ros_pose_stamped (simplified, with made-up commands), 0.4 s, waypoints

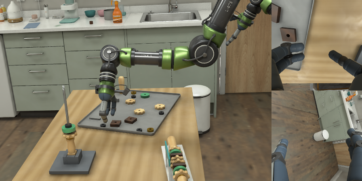R 496 -230 240, 83 -12 -54, 38 -58 72, 126, tips 0 -75 146, 12 74 147, -12 74 147. L 402 639 69, 4 4 -100, -62 78 1, 48, tips 0 33 130, 12 -32 131, -12 -32 131. Base. Camera -695 1393 675, 72 -59 -35, -65 -76 -6
right_pose: {position: {x: 0.4958, y: -0.2303, z: 0.2405}, orientation: {x: 0.792, y: 0.376, z: 0.401, w: 0.265}}
right_gripper: {position: 0.1261}
right_thumb: {thumb_x: 0.0000, thumb_y: -0.0749, thumb_z: 0.1456}
right_index: {index_x: 0.0115, index_y: 0.0737, index_z: 0.1467}
right_middle: {middle_x: -0.0115, middle_y: 0.0737, middle_z: 0.1467}
left_pose: {position: {x: 0.4024, y: 0.6392, z: 0.0690}, orientation: {x: -0.331, y: 0.943, z: 0.011, w: 0.024}}
left_gripper: {position: 0.0475}
left_thumb: {thumb_x: 0.0000, thumb_y: 0.0327, thumb_z: 0.1298}
left_index: {index_x: 0.0115, index_y: -0.0320, index_z: 0.1306}
left_middle: {middle_x: -0.0115, middle_y: -0.0318, middle_z: 0.1306}
base: {forward: 0.0000, left: 0.0000, turn_left: 0.000}

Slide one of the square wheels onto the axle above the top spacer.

right_pose: {position: {x: 0.4959, y: -0.2305, z: 0.2404}, orientation: {x: 0.792, y: 0.376, z: 0.401, w: 0.264}}
right_thumb: {thumb_x: 0.0000, thumb_y: -0.0748, thumb_z: 0.1456}
right_index: {index_x: 0.0115, index_y: 0.0736, index_z: 0.1467}
right_middle: {middle_x: -0.0115, middle_y: 0.0736, middle_z: 0.1467}
left_pose: {position: {x: 0.4476, y: 0.5713, z: 0.0348}, orientation: {x: -0.325, y: 0.946, z: -0.001, w: 0.002}}
left_gripper: {position: 0.0478}
left_thumb: {thumb_x: 0.0000, thumb_y: 0.0326, thumb_z: 0.1298}
left_index: {index_x: 0.0115, index_y: -0.0316, index_z: 0.1304}
left_middle: {middle_x: -0.0115, middle_y: -0.0319, middle_z: 0.1305}
base: {forward: 0.0001, left: -0.0001, turn_left: -0.001}
